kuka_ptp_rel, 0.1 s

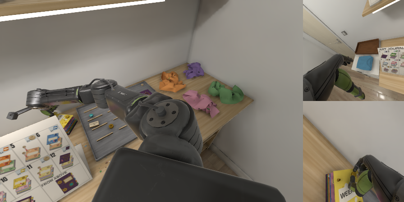R joints 66 35 -71 52 39 -60 55, 668 -381 56, -3 -6 -100, 86 -51 0, 6, tips 18 32 107, 18 60 109, 7 45 64, -10 43 57, -22 42 52. L joints 126 43 -81 87 89 -98 44, 497 222 524, 0 0 -100, -100 0 0, 96, tips 15 12 123, 21 -106 124, 4 -106 125, -13 -107 122, -28 -104 102. Torso joints 448. Base. Head -75 45. Camera 45 -79 620, 18 -69 -70, -97 -26 0

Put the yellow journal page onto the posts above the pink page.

R: PTP_REL {A1 -0.15, A2 -0.17, A3 0.00, A4 -0.33, A5 -0.08, A6 0.28, A7 0.01}
R: GRIP(0.0)
R: SET_thumb({thumb_x 0.2, thumb_y -1.3, thumb_z 1.2})
R: SET_index({index_x 0.0, index_y 1.3, index_z 1.0})
